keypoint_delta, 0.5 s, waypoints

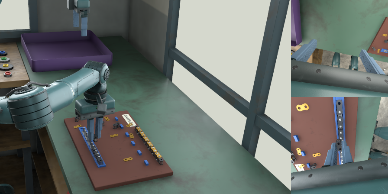R -114 661 1068, -1 100 -1, -85 -1 -52, 13. L -224 460 1514, 0 100 0, 39 0 -92, 110. Base. Camera 727, 3 44 90, 100 -7 0

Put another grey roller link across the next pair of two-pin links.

R489509511491500491510500510 L500500500 B500500500
